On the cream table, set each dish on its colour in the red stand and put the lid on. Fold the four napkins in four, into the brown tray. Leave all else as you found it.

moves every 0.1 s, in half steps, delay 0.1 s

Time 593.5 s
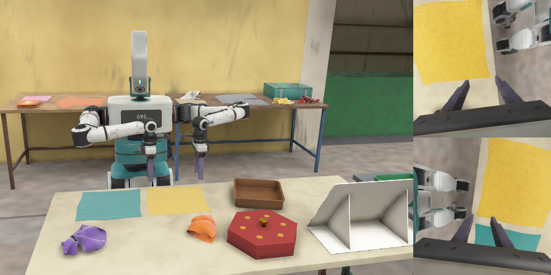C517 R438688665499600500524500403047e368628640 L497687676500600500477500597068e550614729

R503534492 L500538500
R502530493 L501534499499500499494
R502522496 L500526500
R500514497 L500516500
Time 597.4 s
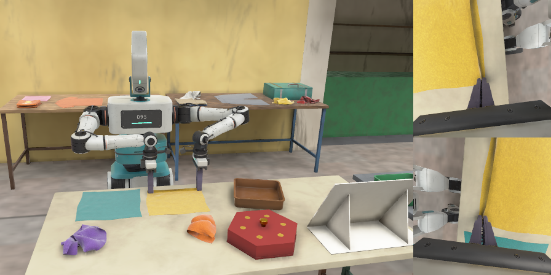C517 R440701659500600500522500402003e367634641 L498701671500600500477500597002e549617724

hold
R500498497 L501498499
R502490496 L502490496
R502476493500498500495 L502476493
R502464490 L502464490
R502460485 L503460483
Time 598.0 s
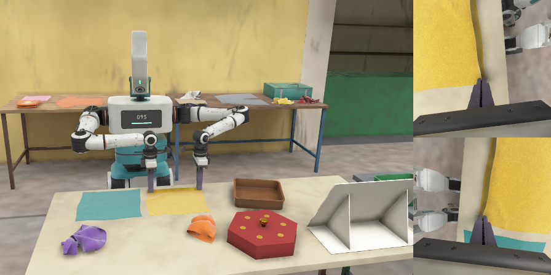C517 R440697657500600500523500403002e367632640 L498697670500600500477500597002e549616724

R505460479 L504460477
R507464472500500503500 L505464473503502500500
R507468466 L507466469e492478483
R507472463 L507472463500500500500
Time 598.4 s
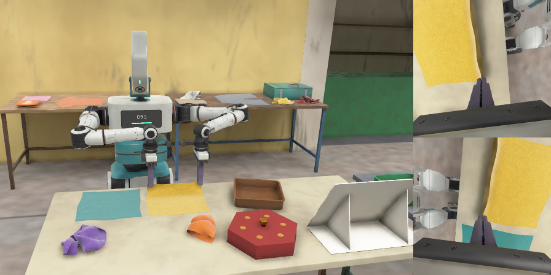C517 R442689652499600500523500403002e368627640 L499689664500600501478499598002e547612721

R507478461 L507478461
R509482456 L507484458
R509486456499500499500 L509488456
R509490456 L509490456
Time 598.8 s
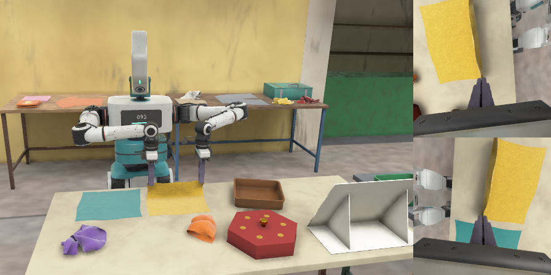C517 R443684643499600500523501403002e369624640 L501684656500600501478499597002e545610715

R509496454 L507494455
R510502452 L509502454
R509506454 L510506455
R507510455 L510510455e485498475
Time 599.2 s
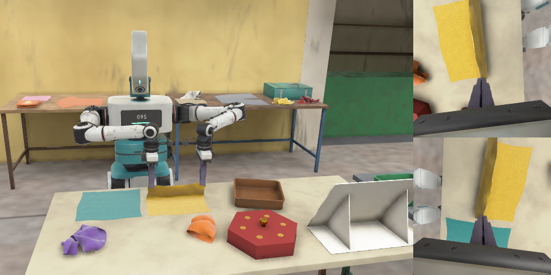C517 R445683633499600500523500403002e371624641 L503683646500600501478499597002e541610708

R509514456 L509514456
R509522459 L507520458
R507526463 L507528463
R507532469 L505534470
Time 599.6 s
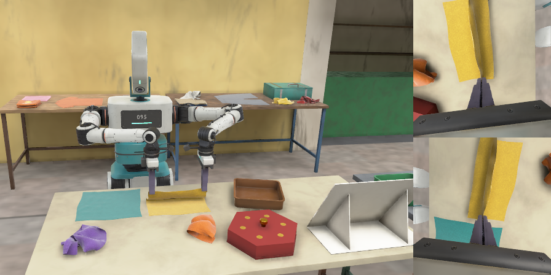C517 R447687624500600500523500403002e375625641 L505687636500600501478499597002e538612702

R505538473 L504536475
R504540480 L504538480
R502538487 L502538487
R502530493 L502530493
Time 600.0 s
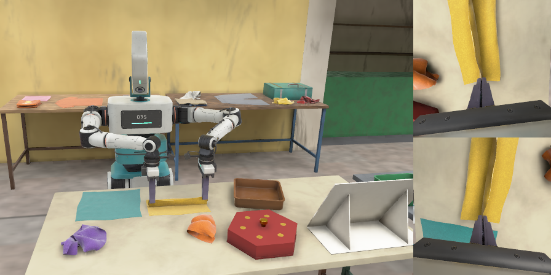C517 R448695619500600500523500403002e377629642 L505695631500600501478499597002e536616698

R502518496 L502518496
L500508497
hold
R500502500
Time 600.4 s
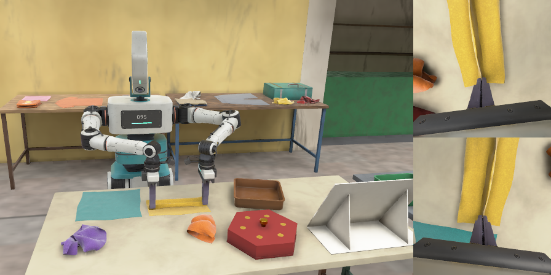C517 R448699618500600500523500403002e377630642 L506699631500600500478500597002e535617698

hold
hold
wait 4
R500500500500500500538 L500500500500500500538
hold
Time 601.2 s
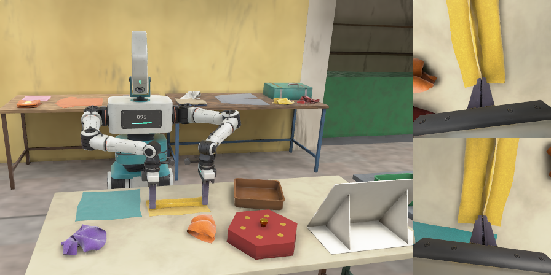C517 R448699618500600500523500403002e377631642 L506699631500600500478500597002e535617698

hold
hold
hold
hold
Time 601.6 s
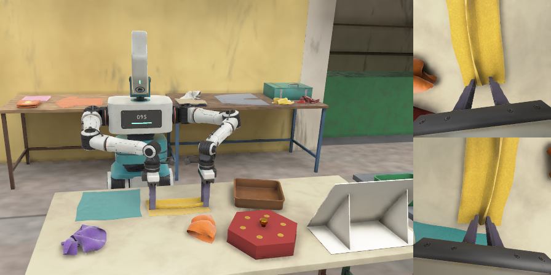C517 R448699618500600500523500403040e377631642 L506699631500600500478500597040e535617698

hold
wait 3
R501502499 L500500497497500500500
R505502493497500500500 L500502492
R506502486496500498500 L502502485496500498500e495494494
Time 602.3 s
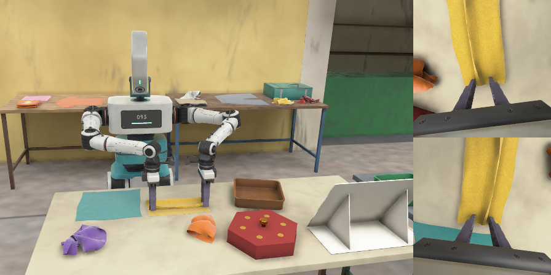C517 R449699617500600499523499403040e378631642 L506699630500600499478501597040e535617698

R508502479494500497500 L501502477493500498500
R508502473493500498500 L502500473492500497500
R510500472493500498500 L505500470493500498500
R508498471493500498500 L507500469494500500500
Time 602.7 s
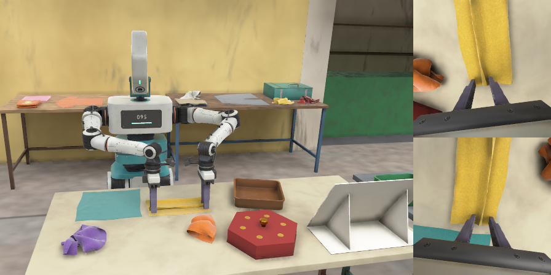C517 R451699612501600495523494403040e380630643 L506699624501600494478506597040e534617696

R505500470 L507500472494500500500
R505500470494500500500 L507498472493500498500
R508498471493500498500 L508498471493500498500
R507496469493500498500 L507498469493500498500
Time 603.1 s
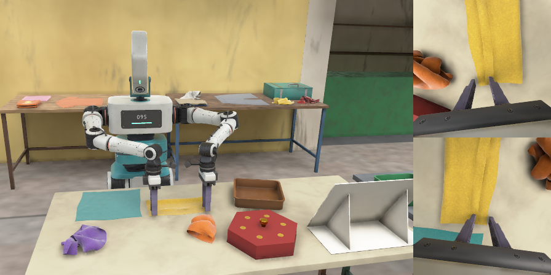C517 R452699605502600490523490403040e383630644 L508699618502599490478510597040e532618694

R507496469494500497500 L505496470
R507490472494500497500 L507490472496500498500
R507484472494500500500 L507484472493500498500
R507478475494500500500 L507478475493500498500
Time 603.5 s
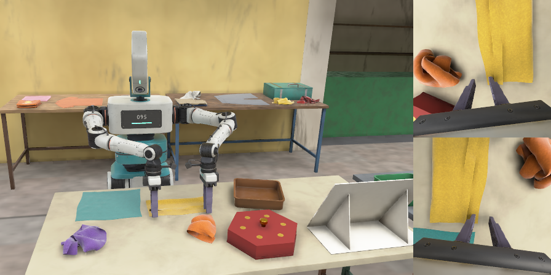C517 R453697599503599487523486404040e386628645 L509697611503599486478515596040e530618692

R505476479494500500500 L505474479496500498500e492484494
R503480483496500498500 L503478483496500498500
R503486489 L502486490
L502496496
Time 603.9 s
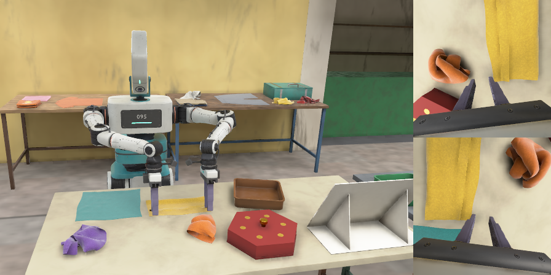C517 R454693595504599484522483404040e388626646 L510692608504598483478518596040e529616691

R501498499 L500498497
hold
hold
hold
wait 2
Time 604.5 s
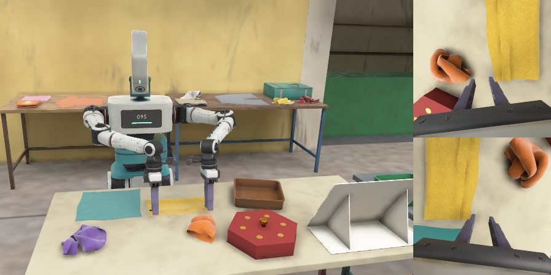C517 R454693595504599484522483404040e388626646 L510692608504598483478518596040e529615690

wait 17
R497500511 L498500510
R492500524501500501500 L494500522503498500500
R487498542506500503500 L487498542507498502500
R485498557510500502503 L482498557508500503503
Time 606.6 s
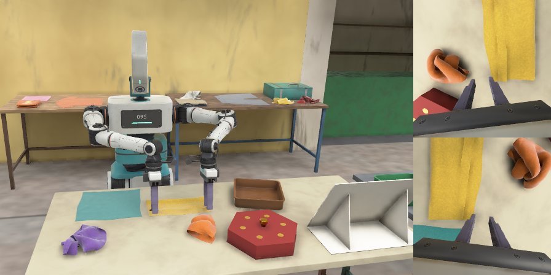C517 R452692602503599486523486404040e384626644 L508692614503599486477514596040e531615693

R481496567510502502500 L482498566508500503500
R479498574510500502504 L480498570511500503504e522486529
R480498573510500502500 L477498573511500503500
R480498573511500503500 L477496573511500503503
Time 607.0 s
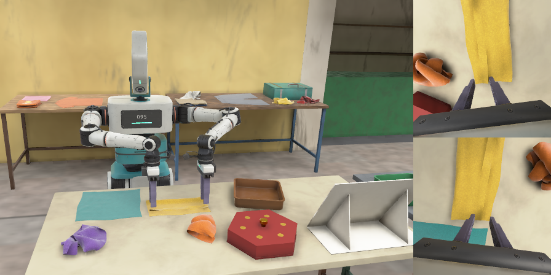C517 R448692616502600492523492403044e375626642 L504692628502600492477508597044e536613700

R482498571511500503500 L480498570513500502500
R483500564510500502500 L482502563510500502500
R487508548508500503500 L487510548507500502500
R492516532506500503500 L492516529507500502500
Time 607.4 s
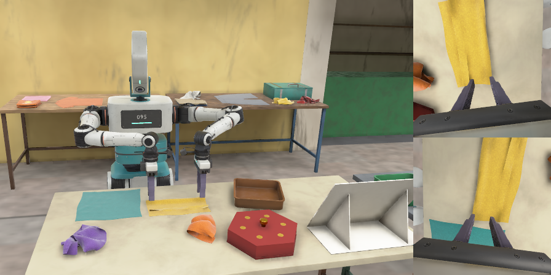C517 R445692629500600498523498403044e370627641 L500692641500600498477502597046e540613705

R495524515 L495524515
R497528503 L497528506
R500526500 L500526500
R501522499 L501522499
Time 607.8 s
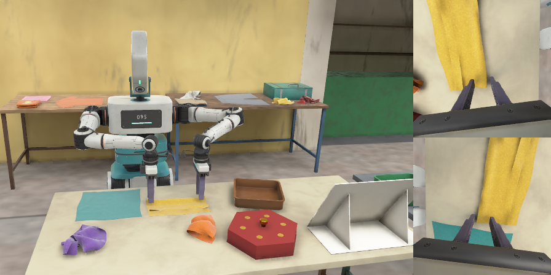C517 R444698631499600499523500403044e370630641 L500698643500600500477500597046e540615705

R500518500 L500516500e500500500
R500514500 L500514500e499498499
R500508500 L499508499
R500506500 L500506500
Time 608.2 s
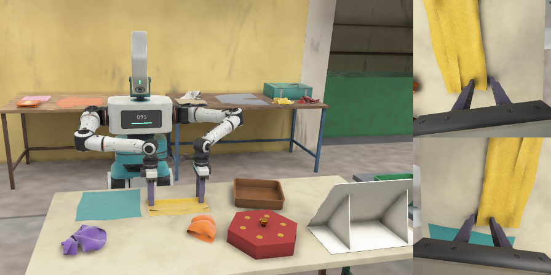C517 R444701631499600499523500403044e370632641 L500701643500600500477500597046e540616704

hold
hold
R500504497501500499497 L500504497500500500495
R500504494501500499491 L500502494500500500490
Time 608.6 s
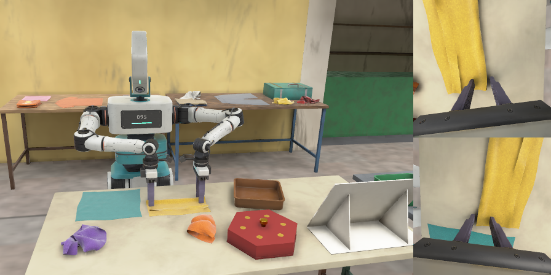C517 R444701631500600499523499403044e370632641 L500701643500600500477500597046e540616704

R502504493 L502502493
R502504493501500501486 L502502493500500500485
R502504493 L503502494
R500504494500500500494 L503502494501500501494
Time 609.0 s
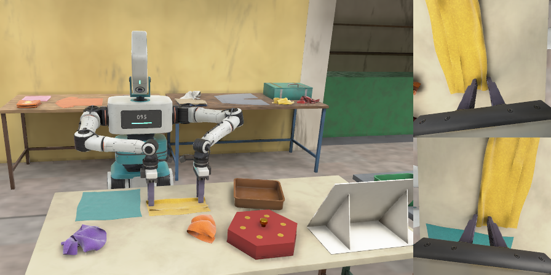C517 R445701630500600500523500403030e371632641 L500701642500600500477500597030e539616703

R502504493 L502502493
R502504493500500500495 L502504493500500500495
R502504493 L502504493
R502504493500500500494 L502504493500500500494
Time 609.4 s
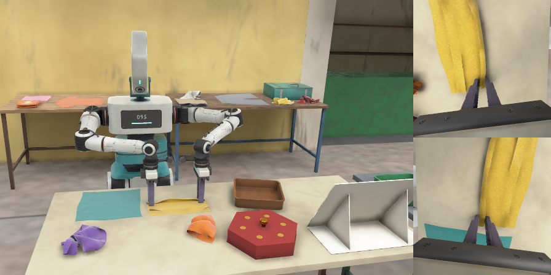C517 R445701629500600499523499403019e371632641 L500701640500600500477500597019e539616702

R500504492 L502504493
R500504492501500501494 L503504494500500500493
R502504490501500501494 L502504493500500500493
R502504490500500500495 L503504492500500500495
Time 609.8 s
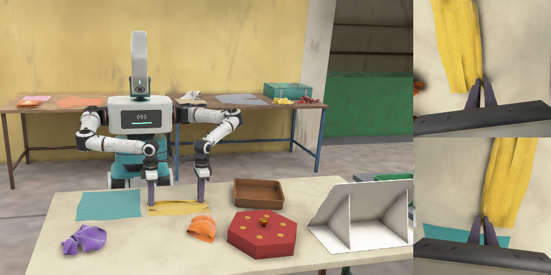C517 R446701627500600500523500403009e372632641 L501701639500600500477500597010e538616702

R499504493500500500495 L503504494500500500495
R499504496
hold
hold
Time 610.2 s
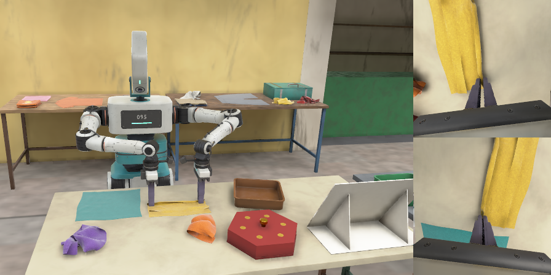C517 R446701626500600500523500403002e372632641 L501701638500600500477500597009e538616701

hold
R499498496 L503498497
R500492494 L503490494
R500478492 L502478493
R500466492 L503466492
R502462490 L503460489
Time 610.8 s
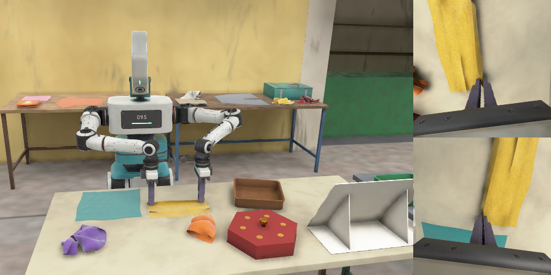C517 R446697625500600500523500403002e373629641 L501697637500600500477500597008e538615701

R505460487 L502460487
R505458487 L502458487501500499500
R503456489 L502456487e490476493
R503452489 L502452487e492472497
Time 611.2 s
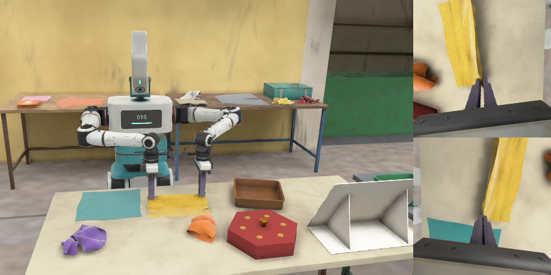C517 R447688622500600500523500403002e374624641 L502688634500600500477500597008e536611700

R505448487 L505448487
R503446486 L503446486
R503442486 L503444486
R502442487 L502442487
